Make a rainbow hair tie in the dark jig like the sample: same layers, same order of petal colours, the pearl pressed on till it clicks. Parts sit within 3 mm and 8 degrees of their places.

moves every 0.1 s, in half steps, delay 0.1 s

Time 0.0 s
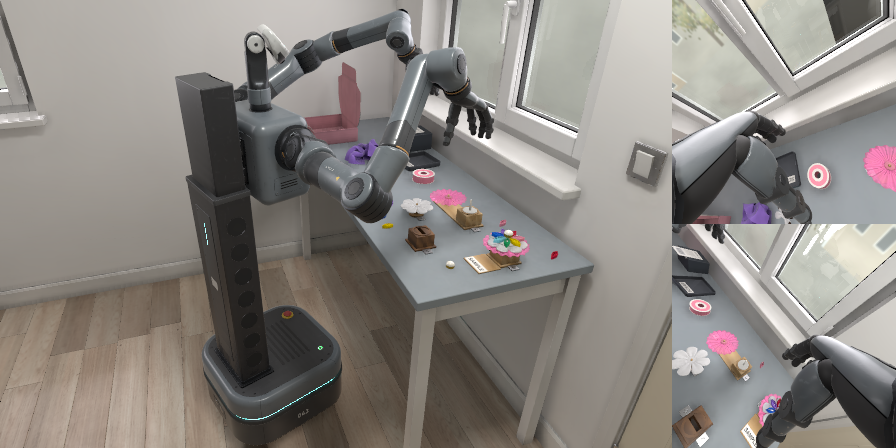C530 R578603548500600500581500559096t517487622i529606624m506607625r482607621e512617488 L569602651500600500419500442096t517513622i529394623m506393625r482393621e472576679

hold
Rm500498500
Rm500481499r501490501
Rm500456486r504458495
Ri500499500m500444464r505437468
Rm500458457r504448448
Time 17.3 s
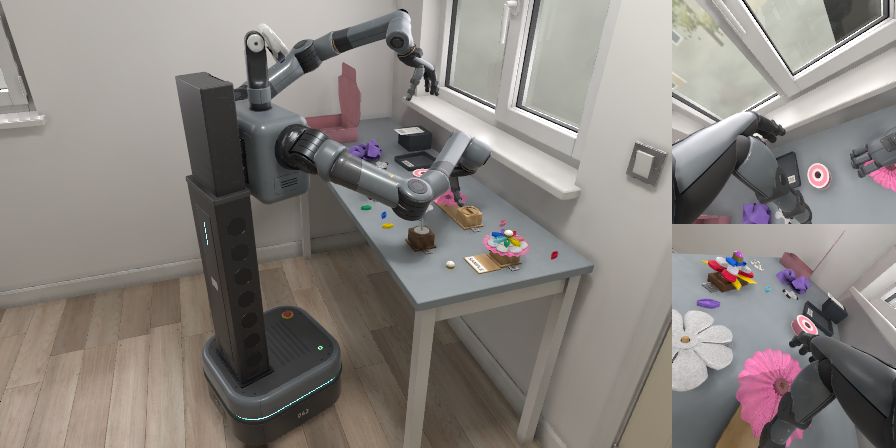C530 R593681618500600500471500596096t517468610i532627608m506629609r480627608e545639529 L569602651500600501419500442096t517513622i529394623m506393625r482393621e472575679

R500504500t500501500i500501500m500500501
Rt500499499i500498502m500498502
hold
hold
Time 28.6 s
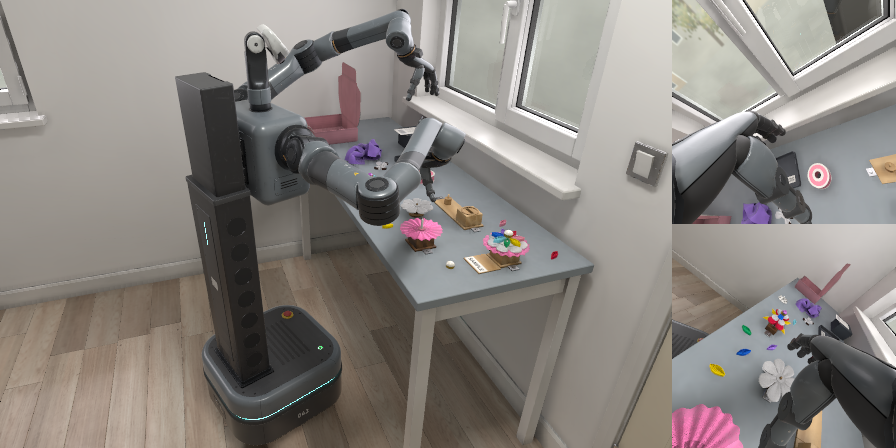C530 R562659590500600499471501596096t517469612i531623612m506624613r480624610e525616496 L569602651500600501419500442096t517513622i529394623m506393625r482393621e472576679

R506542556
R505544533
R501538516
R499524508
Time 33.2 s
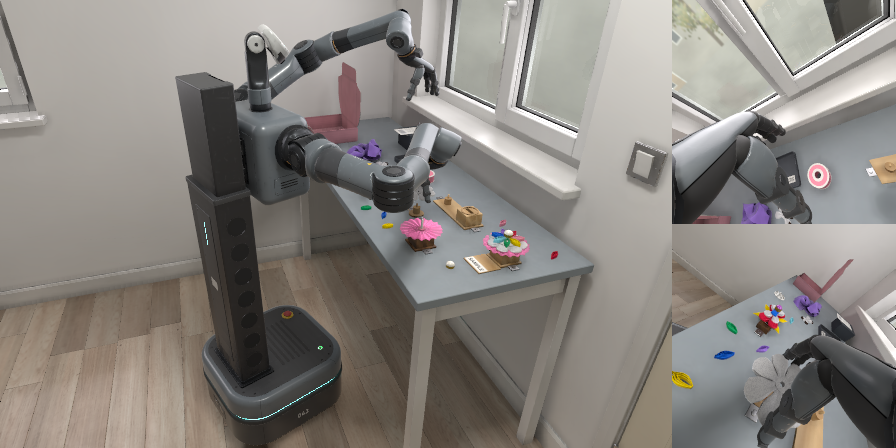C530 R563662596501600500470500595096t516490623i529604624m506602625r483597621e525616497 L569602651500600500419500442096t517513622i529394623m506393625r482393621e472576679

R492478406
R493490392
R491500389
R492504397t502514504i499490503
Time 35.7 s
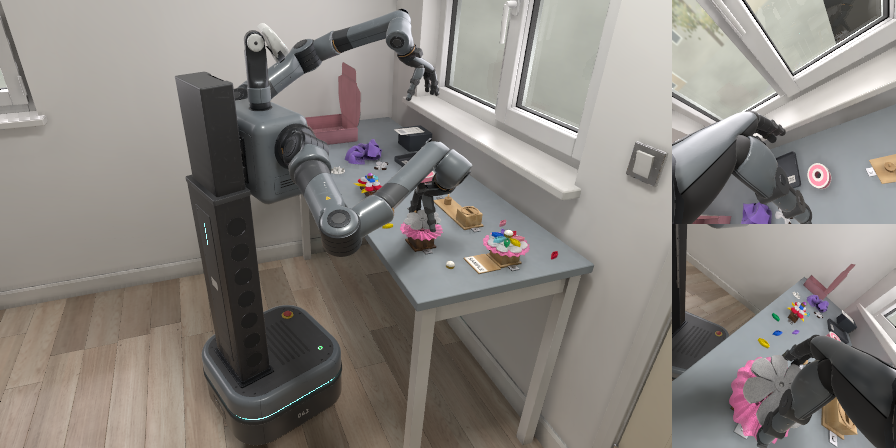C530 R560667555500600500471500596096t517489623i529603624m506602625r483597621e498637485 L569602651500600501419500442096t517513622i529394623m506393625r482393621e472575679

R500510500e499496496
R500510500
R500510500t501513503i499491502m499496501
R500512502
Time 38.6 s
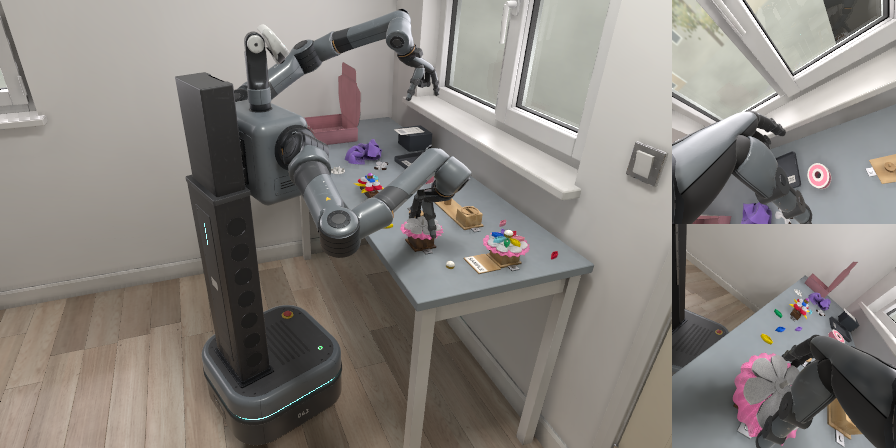C530 R560671555500600500471500596096t516485621i529604624m506604626r483599621e497637485 L569602651500600501419500442071t517513622i529395624m506456575r487460567e472576679

Rt501494496i501511493m500508496r499513497
Rt500496497i501508495r499510497
Rt500499499i500502498
R500496500
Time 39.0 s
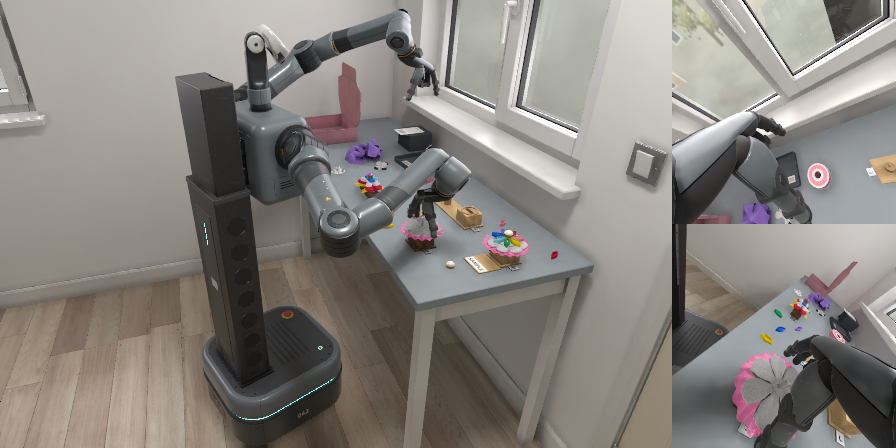C530 R560672555500600500471500596096t517481618i530612619m506612622r481612618e497637485 L569602651500600501419500442071t517513622i529395624m506456575r487460567e472576679

R500486500t500501501
R500476500
R498466500
R498458500
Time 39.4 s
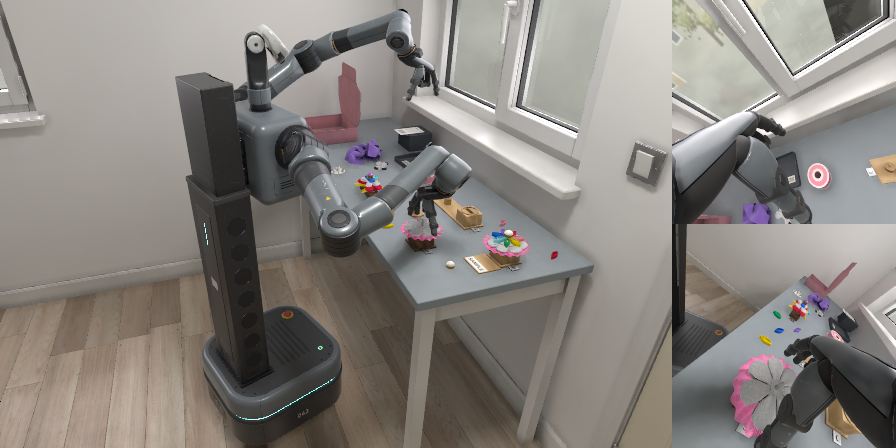C530 R560668555500600500471500596096t517481619i530612620m506612622r481612618e498636485 L569602651500600501419500442071t517513622i529395624m506456575r487460567e472576679

R500452500
R500454502
R500462500
R500474500
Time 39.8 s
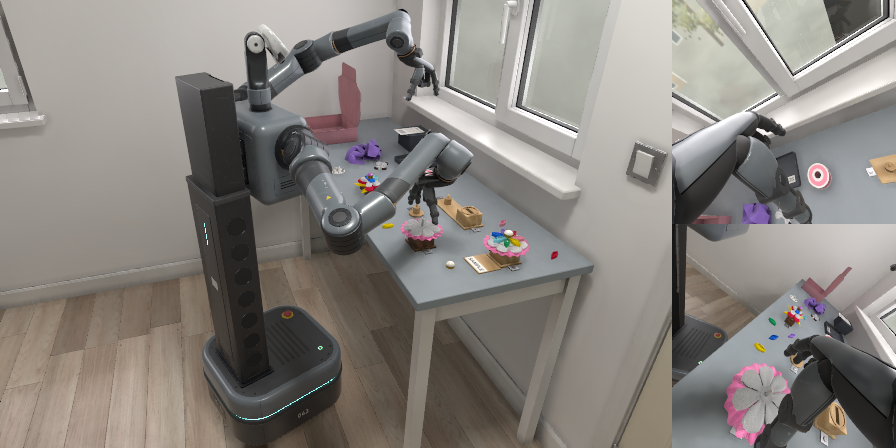C530 R559658555500600500471500596096t517481619i530612620m506612622r481613618e500635485 L569602651500600501419500442071t517513622i529395624m506456575r487460567e472576679

R502486500
hold
hold
hold
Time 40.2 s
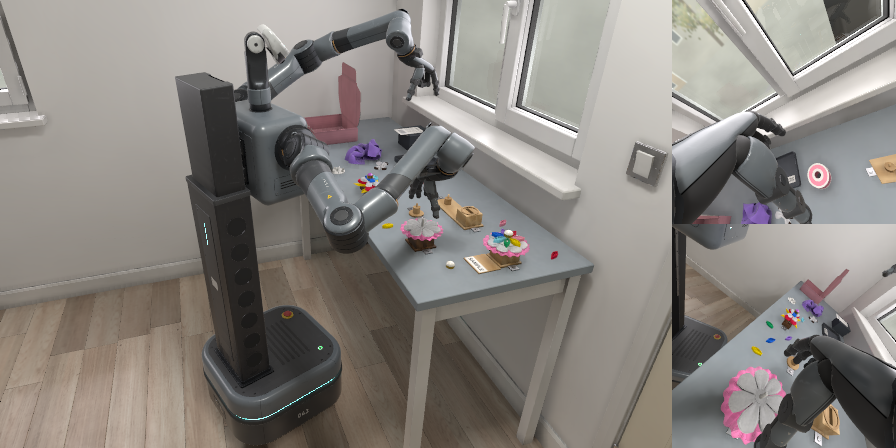C530 R560656555500600500471500596096t517481619i530612620m506612622r481613618e501634485 L569602651500600501419500442071t517513622i529395624m506456575r487460567e472576679

hold
Rt500501501i500498502m500488502r501493502
Rt500503502i500496503m500459493r503464500
Rt499505502i499494503m500437468r505435477
Rt499505502m500449458r505439452
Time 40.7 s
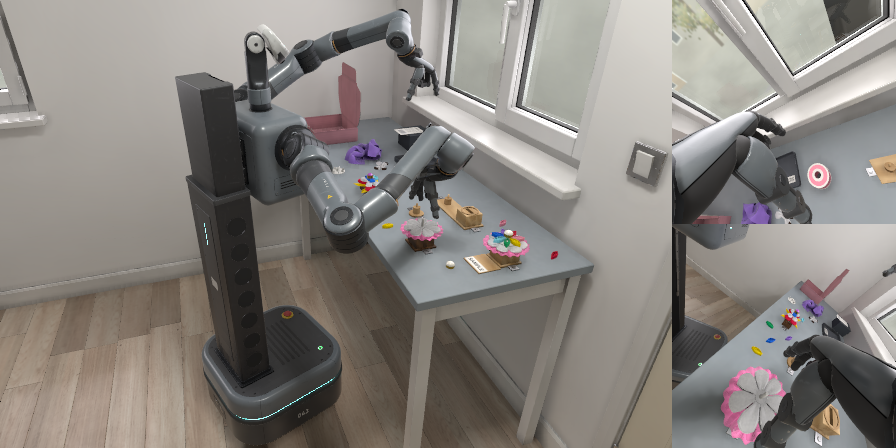C530 R560656555500600500471500596089t517484621i529608623m506570614r485574617e501634485 L569602651500600501419500442071t517513622i529395624m506456575r487460567e472576679

Rt500503501m500474466r502465454
hold
Rm500498493
Rm500499494r500500495
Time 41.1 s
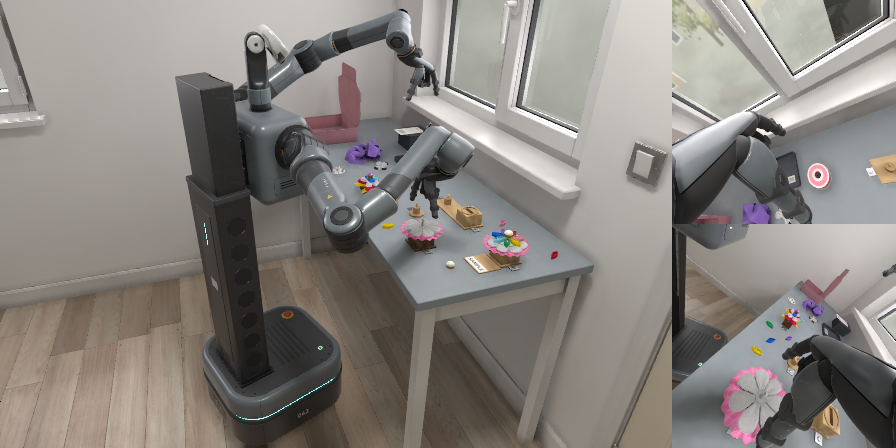C530 R560656555500600500471500596072t517487622i529606623m506545579r487539571e501634485 L569602651500600501419500442071t517513622i529395624m506456575r487460567e472576679

Rr500501495
hold
hold
hold
hold
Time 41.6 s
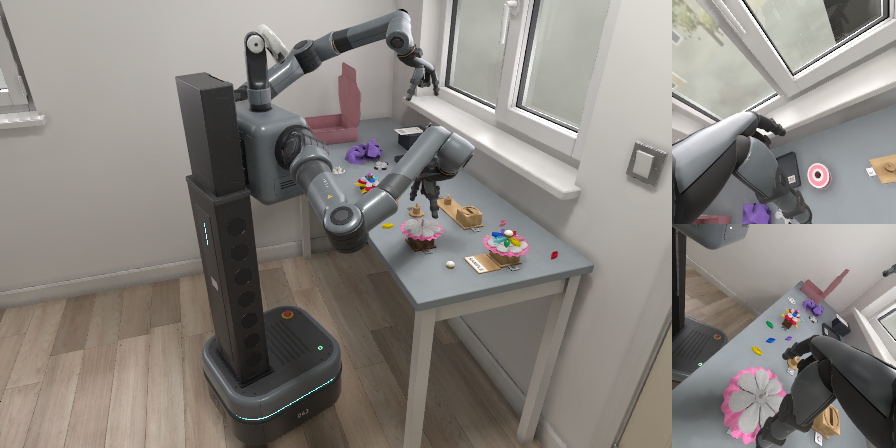C530 R560656555500600500471500596072t517487622i529606623m506544575r487540566e501634485 L569602651500600501419500442071t517513622i529395624m506456575r487460567e472576679

hold
R499500520500504500500t500510502i499491502e504490499 L484504512500496500500
R501502545500508500500t500516502i499486502 L466508523500494500500
R503500573500510500500t500517497i499484499 L445512540500490500500
R504500594500512500500t500513493i499489495 L431516552500486500500
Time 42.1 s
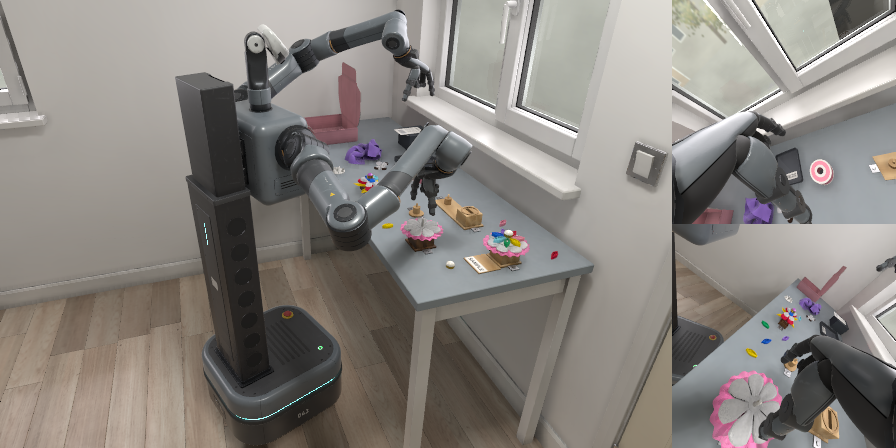C530 R560656564499600500475500597050t517501623i528592625m506544575r487540566e505631486 L562604655500600501421501438071t517513622i529395624m506456575r487460567e467575686

R503500608500516498500t500512486i499490488 L420522560500484500500
R504502616502518498500t500512487i499489486e559442523 L411524565500482502500
R505500622502518498500t500511491i499489489e568416533 L407524566498482502500
R504500618502516498500t500510496i499489495 L411522563498482502500
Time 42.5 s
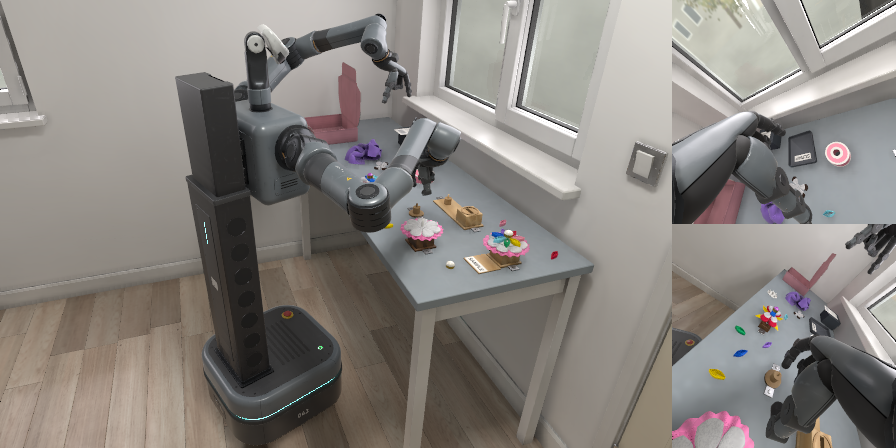C530 R561656588500600499487501599027t517517608i527577610m506544575r487540566e518618492 L544608669501600500430501429071t517513622i529395624m506456575r487460567e452577699

R502500589502512498500t500510499i499490499 L431516550500486502500
R503500559502510498500t500510500i499488500 L455508531500492502500
R506502541502508500500t500508500i500495500e522454526 L469508519500494502500
R506500537504506501500i500495500 L471508520500494502500
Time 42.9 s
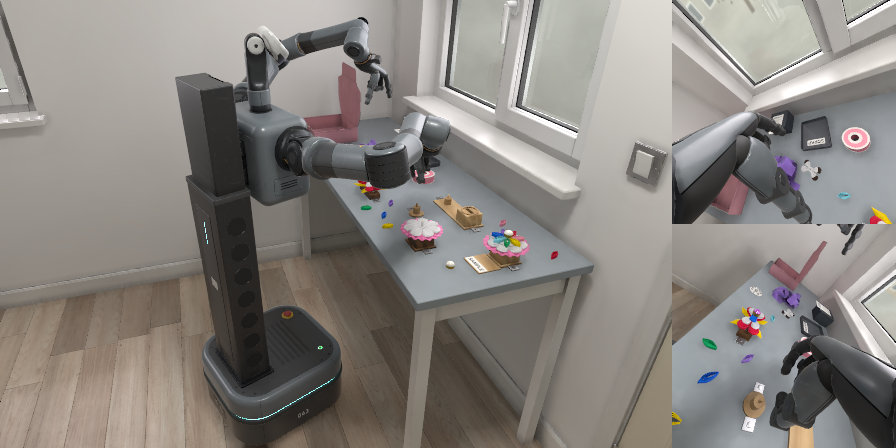C530 R562656604500600499495501600009t517529608i526564609m506544575r487540566e526601500 L532611678500600500436500423071t517513622i529395624m506456575r487460567e441578705

R504500541504506501500t500496500i500498499 L470508522500494502500
R502502549500508500500t500495499i499495498m500500499r500500499e537572522 L463510529500492502500
R502500577500512498500t500499500i500499500m500500501r500500501 L441514543500488500500
R498500607500516498500t500503500m500500501r500500501 L418520558500484500500
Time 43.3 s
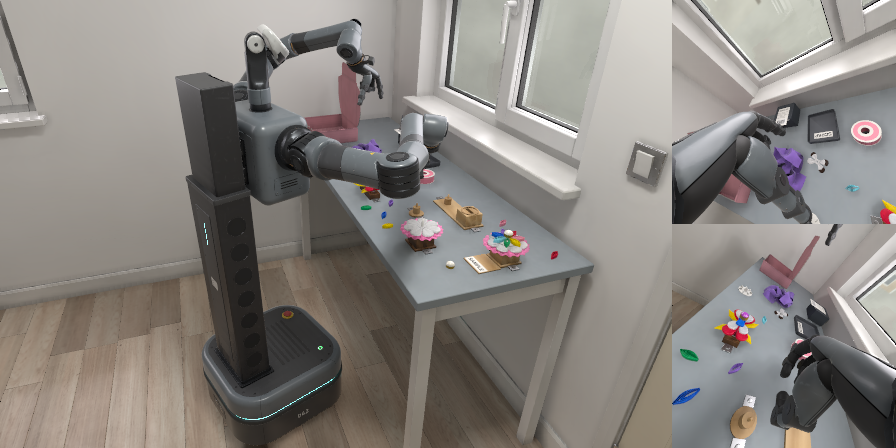C530 R563657614499600500501500600010t517526607i525561608m506544574r487540566e535615506 L524614684500600500441500420071t517513622i529395624m506456575r487460567e432579709

R485500621500516498500i500501501 L408522569500482500500
R471500623500516498500t500500499i500499500 L406524570500480500500
R456500613502518498500t500502499i500496499m500500498r500500499 L407522566500482502500
R444500603502518498500t500502500i500500501m500500499 L409522565500482502500
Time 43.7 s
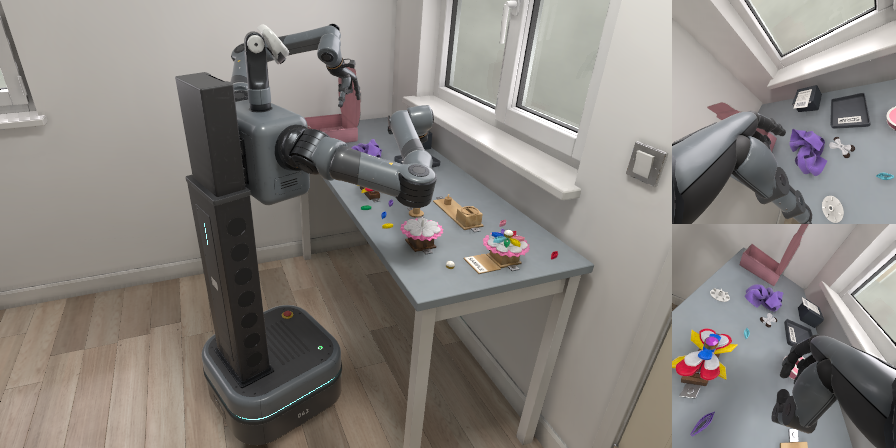C530 R555657643500600500515500599006t517529607i525559608m506544574r487540567e547628528 L501619701500600500454500411071t517513622i529395624m506456575r487460567e410583711

R431500592502518500500i500499499 L409522565500482502500
R420502587500518500500i500502501m500500501 L407524566500482502500
R412502581500518498500i500501500r500500501 L407522566500482500500
R409500579502518498500 L409522567500482500500
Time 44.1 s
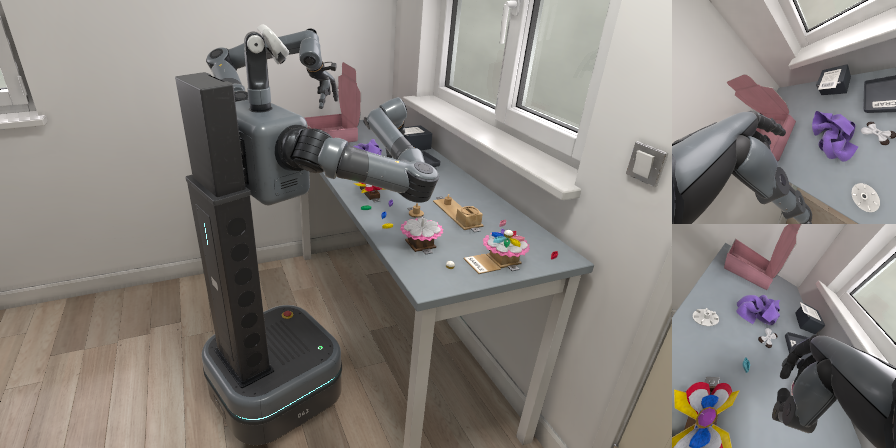C530 R540657659500600499526501596005t517531607i525561609m506544575r487540566e551634550 L484624713500600500464500407071t517513622i529395624m506456575r487460567e387586705

R407500577502518500500i500501500 L409522565500482500500
R407502577500516500500 L409524565500480502500
R407504577500516500500 L409524567500480502500e432510445
R409508577502518500500 L409522567502482500500e440514444
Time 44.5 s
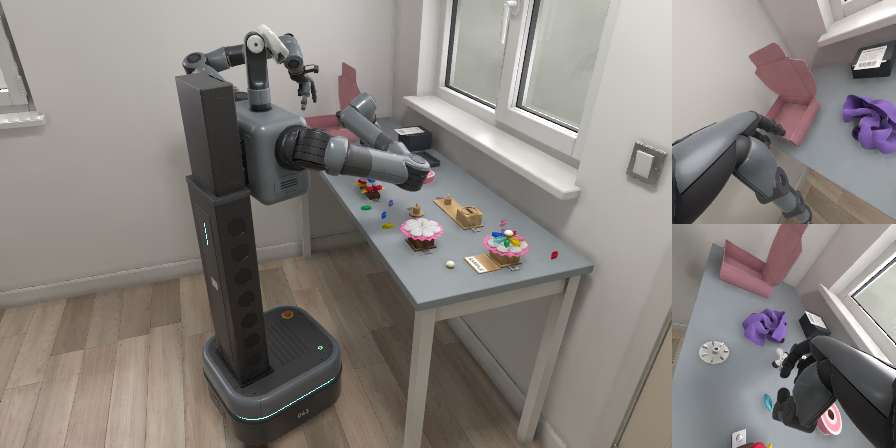C530 R518658678500600499540500592006t517531607i525562609m506544575r487540567e548637574 L462630729500600499480499402071t517513622i529395624m506456575r487460567e370588694

R412522573502518500500 L414520561502484500500e449512448
R417540568500516500500 L423518555500484500500e460508455
R435564555 L436516545500486500500
R454580537502504500500 L452512535500490500500
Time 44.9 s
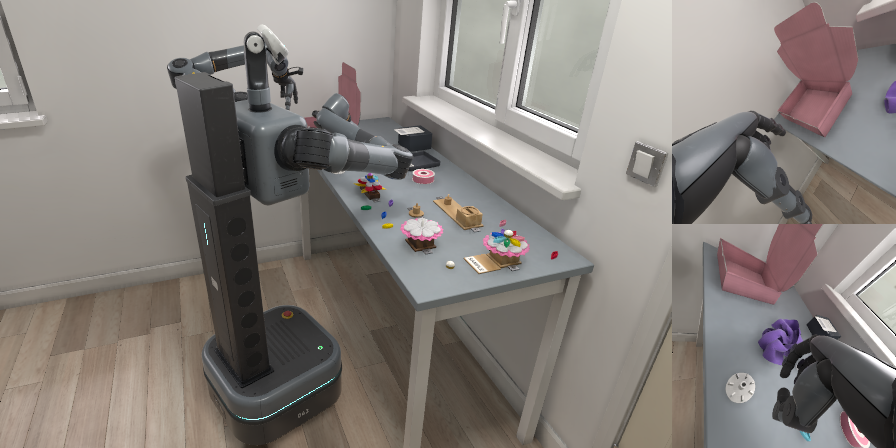C530 R502669692500600499549501587006t517531607i525562609m506544575r487540567e539639593 L446634740501600499490500400071t517513622i529395624m506456575r487460567e361590684

R475578520 L468508523502494500500
R489566508 L479504515502496500500
R495548503e497512495
R498532500e501504496 L498500502
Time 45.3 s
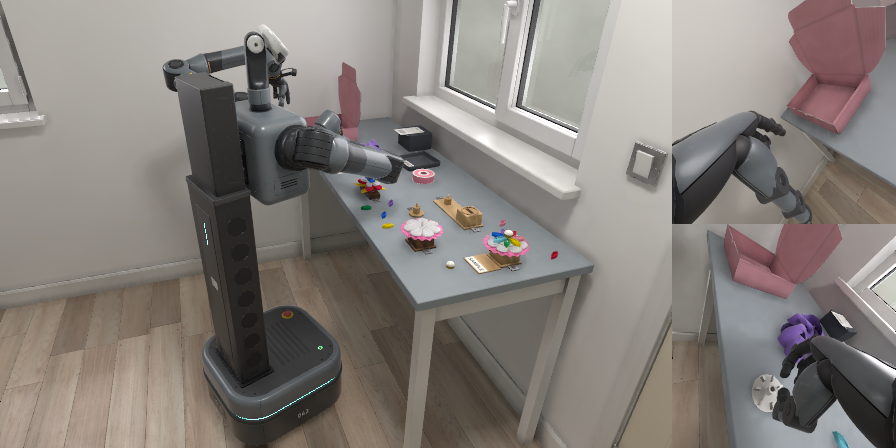C530 R499681694500600500549500587006t517531607i525562609m506544575r487540567e535644595 L443635743501600500493500400071t517513622i529395624m506456575r487460567e359590681

R502514500e501504496
hold
hold
hold
hold
